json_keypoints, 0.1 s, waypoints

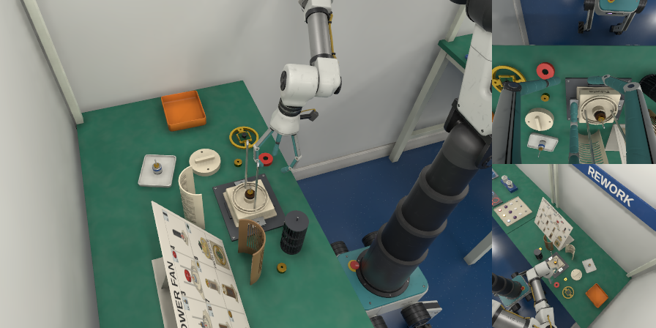R 388 -243 87, 13 1 -99, 46 89 6, 61, tips 0 -37 200, 32 18 199, -31 18 199. Base. Camera 701 428 979, -20 -60 -78, -96 29 3
{"arm": {"points": [372.2, -243.4, 206.2, 369.3, -278.6, 84.6, 406.1, -207.0, 89.7], "thumb": [0.0, -36.8, 199.7], "index": [32.1, 18.3, 199.5], "middle": [-31.4, 18.2, 199.3]}, "base": [0.0, 0.0, 0.000]}

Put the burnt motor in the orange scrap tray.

{"arm": {"points": [384.8, -183.1, 237.0, 386.5, -218.1, 115.3, 423.1, -146.3, 122.0], "thumb": [0.0, -36.9, 199.7], "index": [32.3, 18.3, 199.4], "middle": [-31.3, 18.0, 199.3]}, "base": [-0.2, -0.4, 0.000]}
